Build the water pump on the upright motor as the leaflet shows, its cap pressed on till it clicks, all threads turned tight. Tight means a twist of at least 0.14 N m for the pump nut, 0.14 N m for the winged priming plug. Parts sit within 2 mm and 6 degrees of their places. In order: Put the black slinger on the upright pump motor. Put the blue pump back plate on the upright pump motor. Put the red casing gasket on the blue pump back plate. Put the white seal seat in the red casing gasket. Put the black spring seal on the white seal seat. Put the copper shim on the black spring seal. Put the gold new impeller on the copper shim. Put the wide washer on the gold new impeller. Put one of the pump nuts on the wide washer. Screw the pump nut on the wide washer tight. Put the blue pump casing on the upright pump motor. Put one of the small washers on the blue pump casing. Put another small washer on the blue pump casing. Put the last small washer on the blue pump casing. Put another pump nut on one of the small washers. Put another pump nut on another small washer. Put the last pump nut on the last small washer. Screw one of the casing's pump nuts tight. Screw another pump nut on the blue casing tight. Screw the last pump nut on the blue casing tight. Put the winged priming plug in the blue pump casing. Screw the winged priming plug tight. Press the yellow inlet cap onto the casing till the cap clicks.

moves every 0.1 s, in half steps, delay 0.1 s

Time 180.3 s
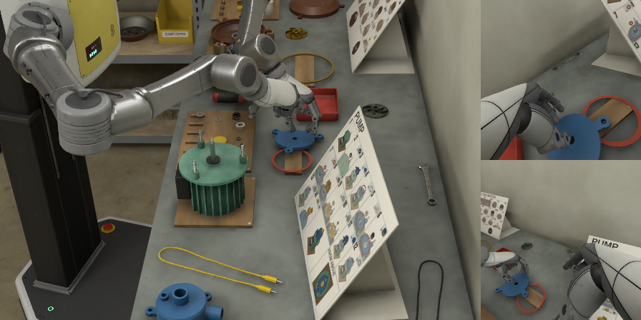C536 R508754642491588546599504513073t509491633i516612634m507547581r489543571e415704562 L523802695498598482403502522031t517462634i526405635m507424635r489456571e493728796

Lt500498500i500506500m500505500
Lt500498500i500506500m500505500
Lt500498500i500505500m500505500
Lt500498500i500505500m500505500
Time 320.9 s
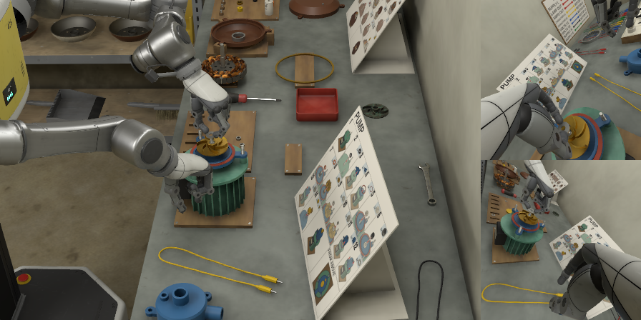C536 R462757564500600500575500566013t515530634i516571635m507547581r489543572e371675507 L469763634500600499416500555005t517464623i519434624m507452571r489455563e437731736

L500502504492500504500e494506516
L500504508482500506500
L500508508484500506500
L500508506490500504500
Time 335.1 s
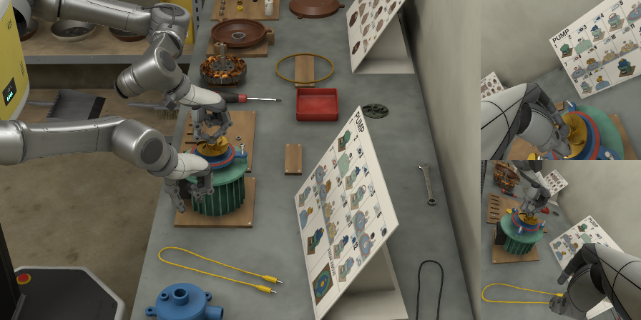C536 R461757564500600500575500566013t515530634i516571635m507547581r489543572e371675507 L469766633500600500405500469000t518460622i519437623m507453574r489456566e440730715

L498500504500604500500
L498500506500618500500
L498500506498620500500e484470600
L498500504498620502500
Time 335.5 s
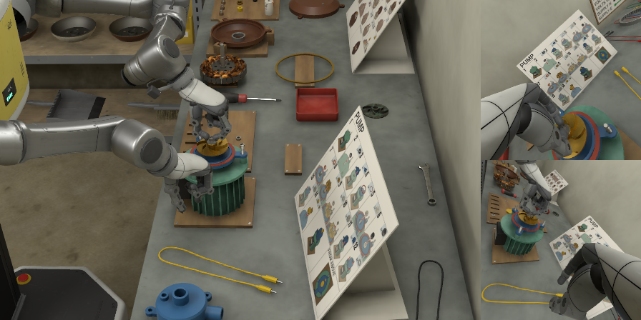C536 R461757565500600500575500566013t515530634i516571635m507547581r489543572e371675507 L469766633500600501414500551000t518461622i519437623m507453574r489455565e439722735

L500500504498616502500
L500500504496608500500
L502500504496602500500
L502500504498598502500
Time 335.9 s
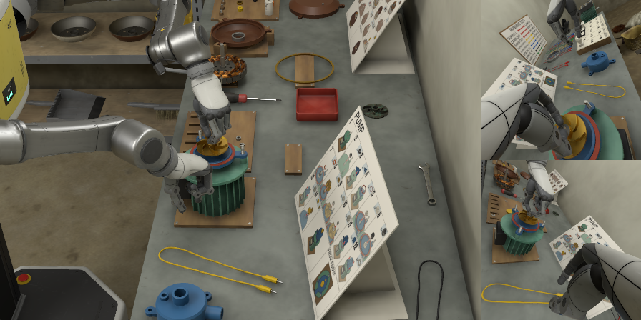C536 R461757564500600500575500566013t515530634i516571635m507547581r489543572e371675507 L469766634501600501468499595000t518461622i519437623m507453574r489455565e438711742

L502500502500596502500
L500500502498570502500t500498499i500502500
Lt500501500i500500501
L500500502500476500500i500499500
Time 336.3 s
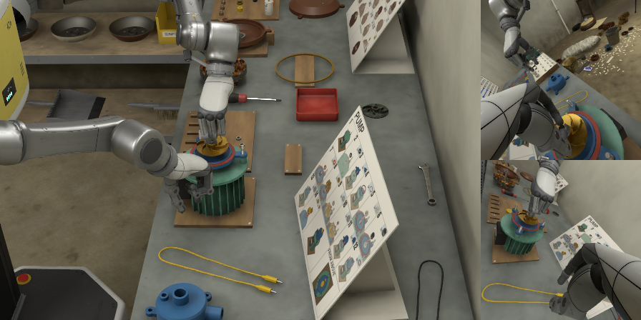C536 R462757564500600500575500566013t515530634i516571635m507547581r489543572e371675507 L470766634500600500524500597000t518461622i519437623m507453574r489455565e440710736

L498502504502430500500t500501500i500499500
L496500504500408500500t500501500i500498499e487516538
L494498502498402498500t500502500i500498500
L496500500498400498500t499503500i499497500
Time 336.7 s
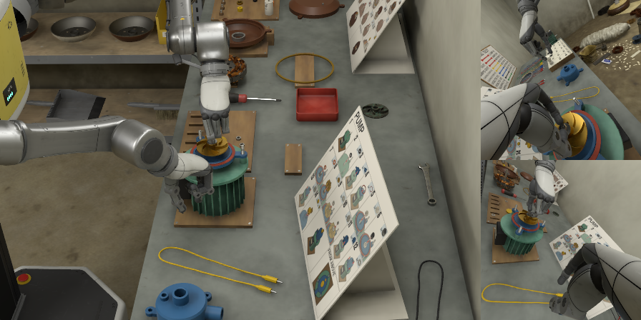C536 R461757564500600500575500566013t515530634i516571635m507547581r489543572e371675507 L470766634500600501476499597002t518462622i519435623m507453574r489455565e438712743

L496500500498394498500
L496500498498386498500
L496496498498380496500t500502500m500500503r500501503
L496496498500380496500t500499500i500500501m500500506r500501506
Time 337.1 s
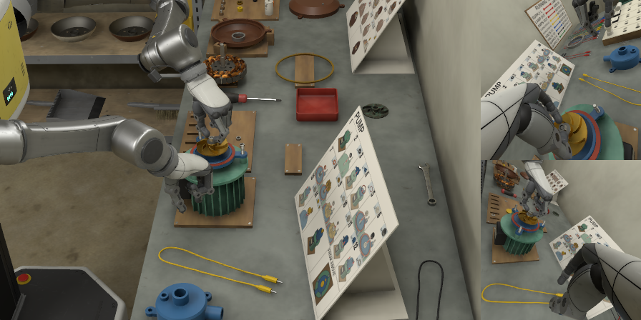C536 R462757564500600500575500566013t515530634i516571635m507547581r489543572e371675507 L469766634499600500414499551006t517465622i518432623m507453574r489455565e439722734

L496498498502380498500e516518386
L496500498502386500500t500496499i500503499m500499502r500500502e520468388
L498496500504426498500t500498500i500502500m500499501r500500501e517444426
Lt501495500i501505500e509454468
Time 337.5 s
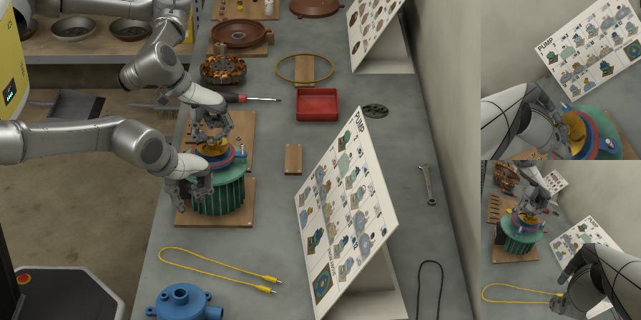C536 R462757564500600500575500566013t515530634i516571635m507547581r489543572e371675507 L469767633499600498404499472004t517463622i518433623m507453579r489456571e443719716

hold
L498498504500506500500i500505500e502486500
L498498502500544500500t500498499i500502499e501472540
L498500502500588500500t500495498i500504497m500500498r500500498
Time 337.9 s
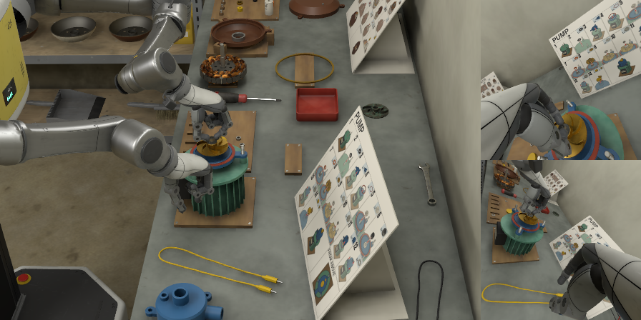C536 R461757564500600500575500566013t515530634i516571635m507547581r489543572e371675507 L469766633500600500402500479000t518461623i518436624m507453580r489457571e443714718

L498500506500612500500t500495498i501505497m500500497r500500497
L498500508500618500500t501493498i501506498m500500496r500500497
L500498506498620500500t501492497m500500497r500500497
L500500506498620500500t501491497i501507498m500500497r500500497
